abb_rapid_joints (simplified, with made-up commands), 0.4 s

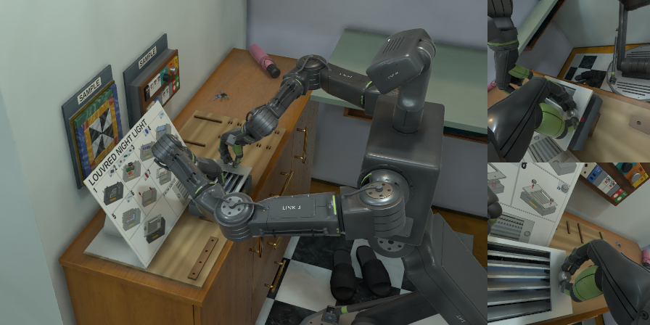R joints 85 34 -92 113 46 -100 108, 495 -139 96, 4 -1 -100, 86 -51 4, 16, tips 15 31 124, 24 63 125, 6 62 125, -10 42 57, -22 42 52. L joints 77 13 -72 55 111 -94 -87, 504 26 98, -3 -3 -100, 64 77 -4, 16, tips 16 -32 124, 24 -62 125, 6 -64 125, -10 -43 56, -22 -42 51. Torso joints 355. Base. Camera 60 1225 1181, 22 -76 -61, -96 -29 2
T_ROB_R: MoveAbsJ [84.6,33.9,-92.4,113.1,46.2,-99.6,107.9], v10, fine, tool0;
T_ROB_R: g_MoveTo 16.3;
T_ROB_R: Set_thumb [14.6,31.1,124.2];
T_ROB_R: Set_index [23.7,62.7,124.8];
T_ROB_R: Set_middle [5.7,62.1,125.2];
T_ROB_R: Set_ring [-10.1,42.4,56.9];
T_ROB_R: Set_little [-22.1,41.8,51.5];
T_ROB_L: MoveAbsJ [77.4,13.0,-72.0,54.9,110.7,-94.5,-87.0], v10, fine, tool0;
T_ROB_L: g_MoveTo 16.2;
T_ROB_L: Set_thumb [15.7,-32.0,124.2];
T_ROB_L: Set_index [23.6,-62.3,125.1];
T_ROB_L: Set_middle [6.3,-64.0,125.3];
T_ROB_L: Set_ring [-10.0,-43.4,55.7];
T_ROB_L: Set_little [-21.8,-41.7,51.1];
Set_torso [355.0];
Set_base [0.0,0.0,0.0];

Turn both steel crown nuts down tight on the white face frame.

T_ROB_R: MoveAbsJ [85.5,30.1,-93.2,109.5,49.3,-105.4,116.4], v40, fine, tool0;
T_ROB_R: g_MoveTo 26.9;
T_ROB_R: Set_thumb [14.3,26.6,124.2];
T_ROB_R: Set_index [23.7,68.5,124.9];
T_ROB_R: Set_middle [6.1,68.0,125.3];
T_ROB_R: Set_ring [-10.1,41.4,58.0];
T_ROB_R: Set_little [-21.9,41.1,52.6];
T_ROB_L: MoveAbsJ [78.8,8.5,-72.8,47.7,110.4,-100.9,-97.7], v80, fine, tool0;
T_ROB_L: g_MoveTo 25.8;
T_ROB_L: Set_thumb [15.1,-27.6,124.3];
T_ROB_L: Set_index [23.6,-67.5,125.2];
T_ROB_L: Set_middle [6.3,-69.2,125.3];
T_ROB_L: Set_ring [-10.4,-43.0,55.6];
T_ROB_L: Set_little [-21.3,-41.0,51.4];
Set_base [0.1,-0.1,0.0];
